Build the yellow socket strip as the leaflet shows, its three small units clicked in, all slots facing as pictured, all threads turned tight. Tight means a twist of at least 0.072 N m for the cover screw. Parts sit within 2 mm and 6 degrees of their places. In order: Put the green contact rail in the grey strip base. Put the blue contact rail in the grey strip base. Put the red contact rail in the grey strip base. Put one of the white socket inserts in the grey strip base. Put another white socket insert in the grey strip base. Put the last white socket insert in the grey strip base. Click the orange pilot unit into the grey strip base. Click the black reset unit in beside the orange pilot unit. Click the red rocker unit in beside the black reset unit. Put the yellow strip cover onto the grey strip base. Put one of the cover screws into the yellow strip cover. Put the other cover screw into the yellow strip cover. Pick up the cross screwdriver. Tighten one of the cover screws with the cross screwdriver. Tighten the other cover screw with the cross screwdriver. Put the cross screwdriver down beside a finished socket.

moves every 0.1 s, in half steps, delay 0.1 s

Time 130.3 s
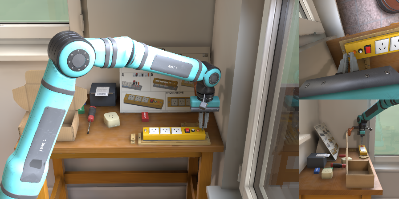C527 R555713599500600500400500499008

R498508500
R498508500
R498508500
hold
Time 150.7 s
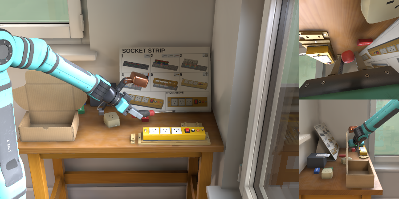C527 R491710621568569525465501594033

R502424502485490540500
R500430502482488545500
R500430502476486557500
R498430500468482569500
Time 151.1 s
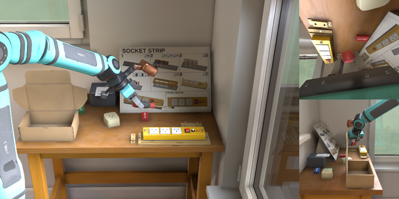C527 R492699621551583520461501592033

R496434501462480578500
R496436501459478583500
R498442498456478586500
R499448496453480584500
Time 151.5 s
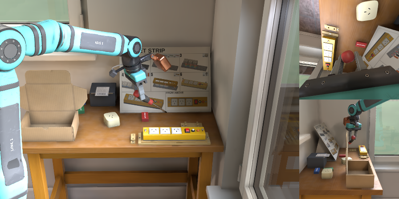C527 R492688621508600503451501587033

R503458493451480581500
R505468493450480577500
R506482492455484565500
R509498494462488552500
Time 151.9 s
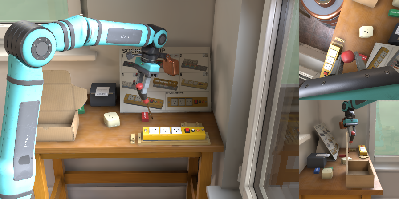C527 R492683621473594481443500582033

R507512494475492532500
R503520495
R500524498
R500522498
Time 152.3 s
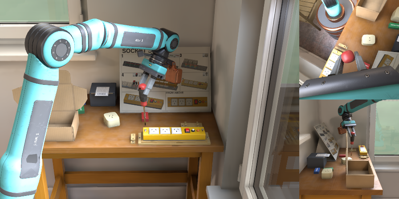C527 R493685620458585468439500579033

R500518500503500493500
R502514502511500483500
R503516503522500470500
R505516503530500460500
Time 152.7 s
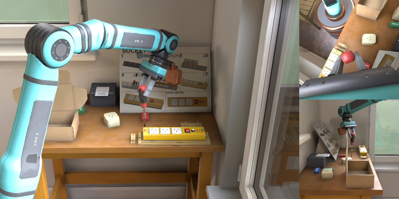C527 R493686620460587469439500579034

R507516503536500453500
R507514505538500450500
R507512505536502453497
R507508503533502458500
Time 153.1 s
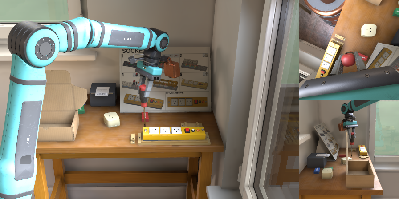C527 R494688621481597486439500579032

R507506503525502466500
R504504501519500475500
R502504502511500483500
hold
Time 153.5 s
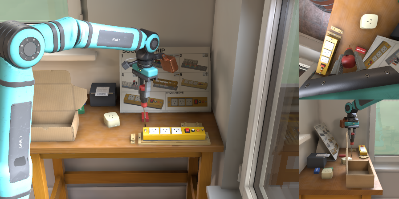C527 R495689622498600499439499579032

hold
hold
hold
R500480498500500498490
R501456496500500498490
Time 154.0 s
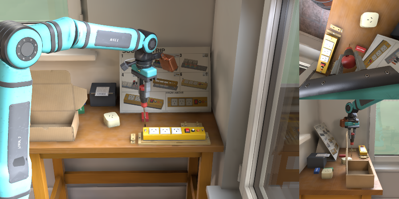C527 R495689622499600500439500579032

R501430485500494498490
R501416469500486500500
R502418438498468502500
R506430408497454503500
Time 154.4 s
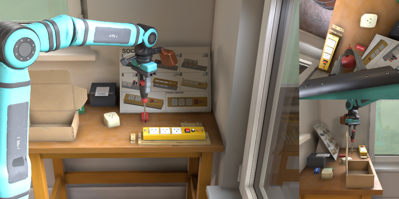C527 R495680620500600500436500577032

R506448390497444503500
R505468388497444503500
R505490406497454503500
R503504432497468503500
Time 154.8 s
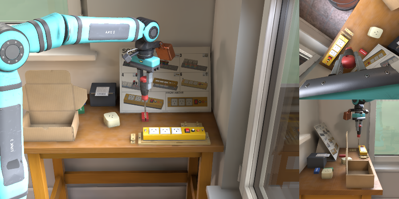C527 R496672606499600498420500560031

R503508458
R499504480498492500500
R500500490
hold
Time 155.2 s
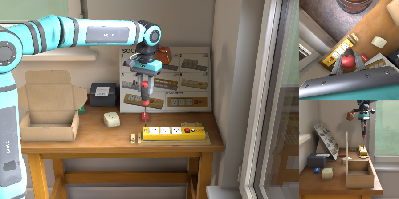C527 R497673598498600497412500548031

hold
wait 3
R496498499
hold
hold
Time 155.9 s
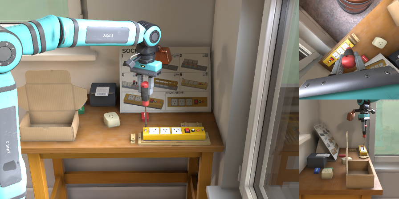C527 R497673598498600496412500548031

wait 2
R498504500
R498512502
R498518502
R500520502500506500500
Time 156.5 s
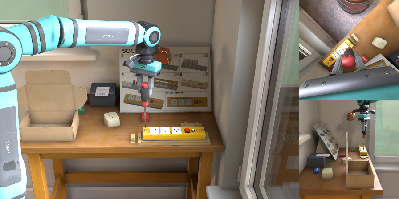C527 R497675598498600496412500548031

R500514500500544500500
R498508498500590500500
R498502498502628500500
R498502498500648498500
